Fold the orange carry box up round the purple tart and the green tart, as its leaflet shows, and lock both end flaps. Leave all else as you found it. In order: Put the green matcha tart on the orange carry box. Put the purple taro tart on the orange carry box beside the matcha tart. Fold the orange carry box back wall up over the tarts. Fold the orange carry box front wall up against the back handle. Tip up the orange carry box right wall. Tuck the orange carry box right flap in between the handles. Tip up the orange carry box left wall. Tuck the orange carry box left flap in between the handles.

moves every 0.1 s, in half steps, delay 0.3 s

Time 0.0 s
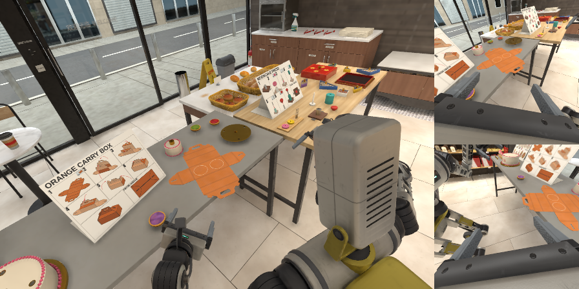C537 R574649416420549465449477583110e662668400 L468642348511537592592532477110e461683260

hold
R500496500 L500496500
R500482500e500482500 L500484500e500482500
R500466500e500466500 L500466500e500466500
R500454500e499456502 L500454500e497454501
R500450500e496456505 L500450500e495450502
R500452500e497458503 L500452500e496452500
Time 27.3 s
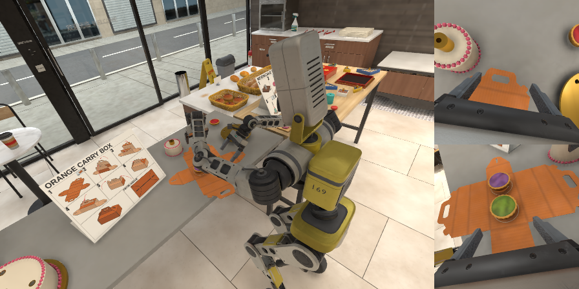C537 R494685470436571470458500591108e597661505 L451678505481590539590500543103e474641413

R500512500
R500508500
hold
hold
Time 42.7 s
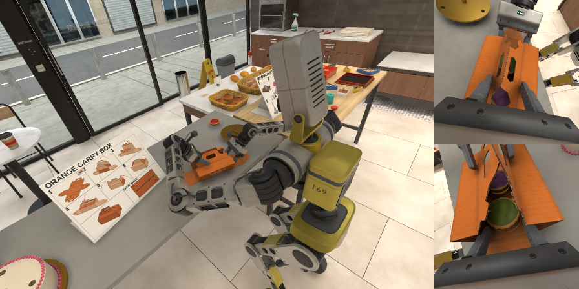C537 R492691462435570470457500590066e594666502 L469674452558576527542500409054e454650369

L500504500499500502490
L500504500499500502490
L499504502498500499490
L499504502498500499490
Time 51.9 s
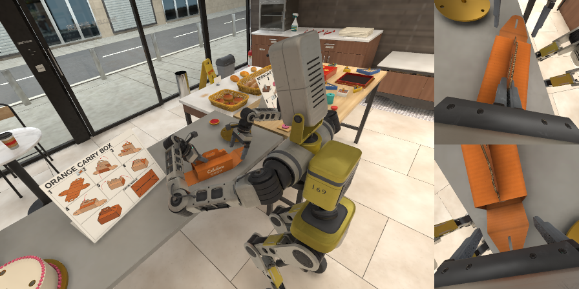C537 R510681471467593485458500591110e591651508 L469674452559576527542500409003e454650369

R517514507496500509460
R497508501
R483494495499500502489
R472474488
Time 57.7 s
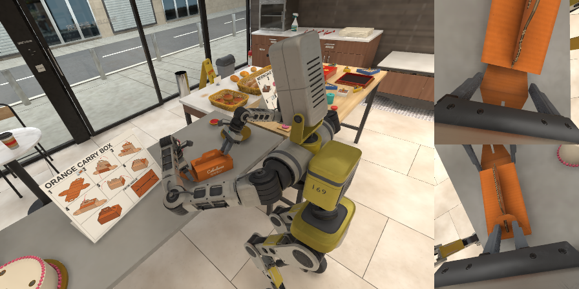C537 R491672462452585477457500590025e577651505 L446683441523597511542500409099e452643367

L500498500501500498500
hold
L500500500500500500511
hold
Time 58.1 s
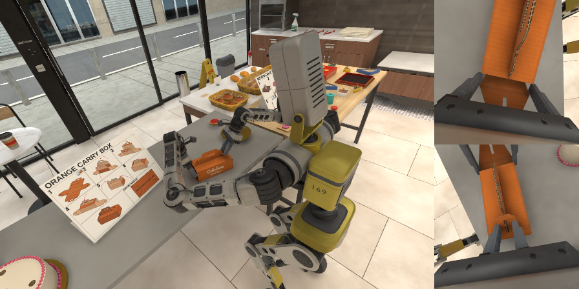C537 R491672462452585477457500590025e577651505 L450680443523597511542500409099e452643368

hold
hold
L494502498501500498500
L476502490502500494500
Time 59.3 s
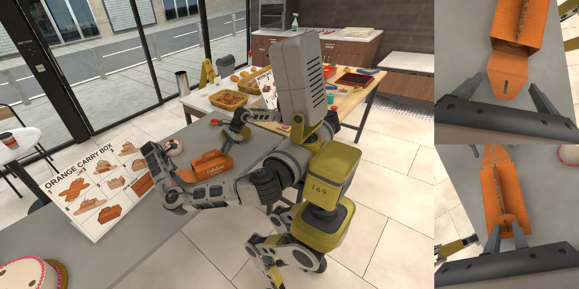C537 R491672462452585477457500590025e577651505 L433682435539590518542500409100e452642366

L507502505501500498489
L520484509500500500500
L533466514
L540454517
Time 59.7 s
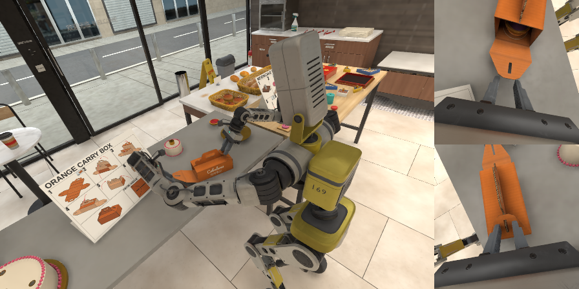C537 R491672462452585477457500590025e577651505 L427685432548585522542500409031e452642370

L545448522
L552452525
L561460526
L561472526
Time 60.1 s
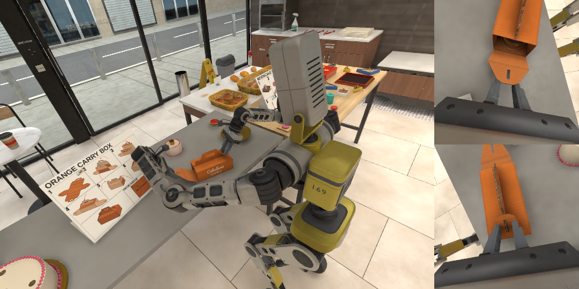C537 R491672462452585477457500590025e577651505 L433678435548585522542500409024e452642367

L556484526
L543492521
L533496514
L526502511
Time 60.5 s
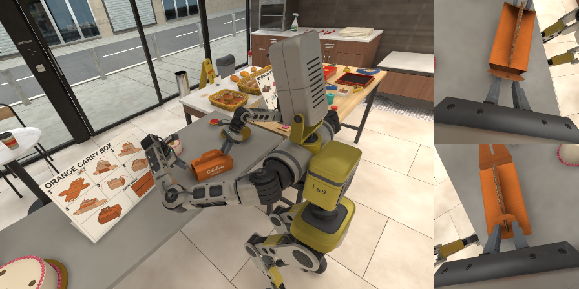C537 R491672462452585477457500590025e577651505 L445670440548585522543500409024e452641367

L524506510
L522510509
L518512508
L515510506
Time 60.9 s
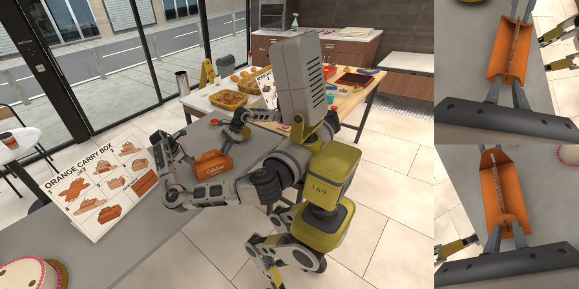C537 R491672462452585477457500590025e577651505 L453668444548585522542500409024e452642368

L511508505
L507508503
L506508502
hold
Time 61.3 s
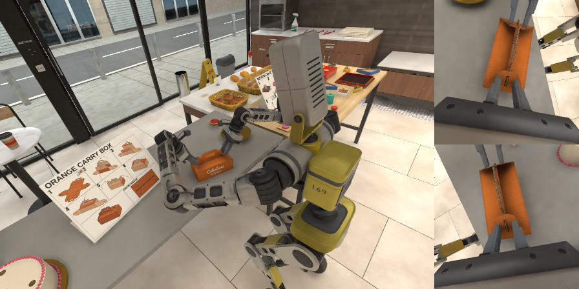C537 R491672462452585477457500590025e577651505 L457671446548585522543500409024e452644368

hold
hold
hold
R502498501 L498498499
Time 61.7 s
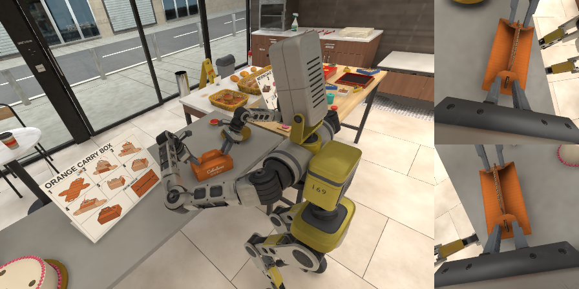C537 R491672462452585478457500590025e577651505 L458671446548585522543500410024e453644368

R506490502 L494490498
R514476504 L487476494
R524464504500500500530 L480464487500500500531
R539452501 L472454473
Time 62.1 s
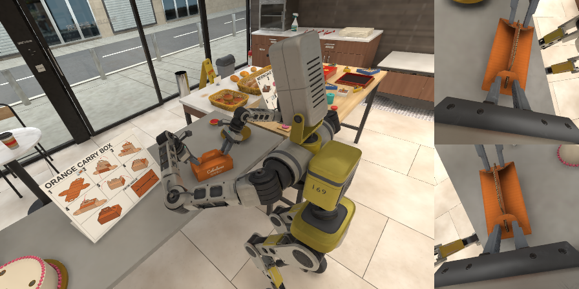C537 R491672462452585477457500590025e577651505 L458671446548585522542500409024e453644368

R551444498500500500540 L468446458500500500540
R558440492500500500532 L466440453500500500530e491458466
R558444492500500500539 L466442453500500500522e491446461
R551450493 L471450457e494456469
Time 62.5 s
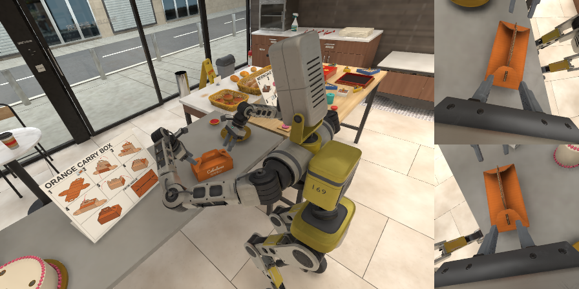C537 R497665463452585478458500591053e580648507 L454664443548585522542500409055e452641367

R540460493499500497507 L477460466500500500507e497466477
R526472496 L483474478
R516486498 L490484487
R507492499 L496492494
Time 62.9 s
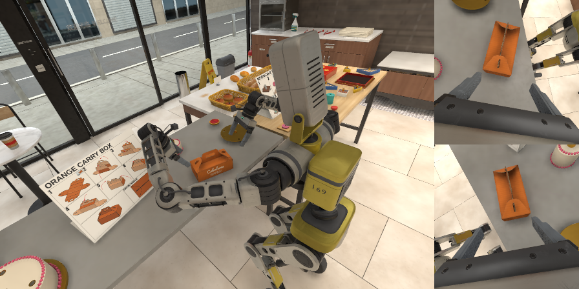C537 R509652462451585478458499591104e586642510 L447652433548585523543500410103e450631360

hold
hold
hold
hold
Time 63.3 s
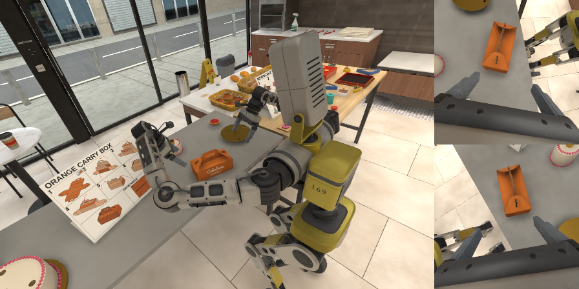C537 R513648461452585478458500591110e587640511 L445648429548585523542500409110e450628358

hold
hold
hold
hold
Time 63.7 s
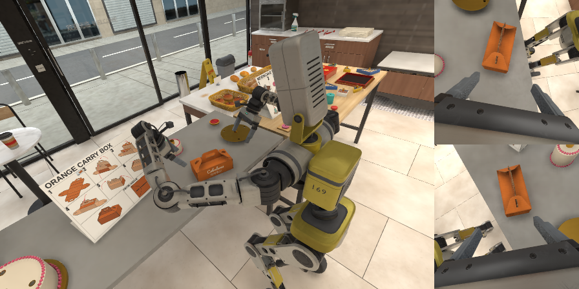C537 R513648461452585477458500591110e587640511 L445648429548585523542500409110e450628358

hold
hold
hold
hold
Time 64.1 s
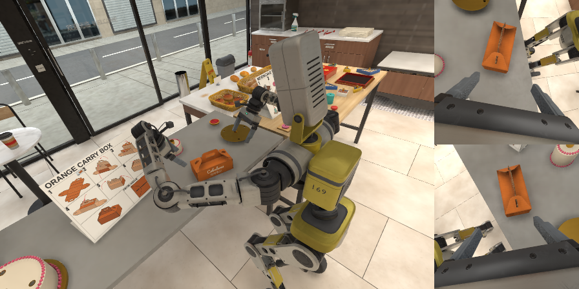C537 R513648461452585477458500591110e587640511 L445648429548585523542500409110e450628358

done
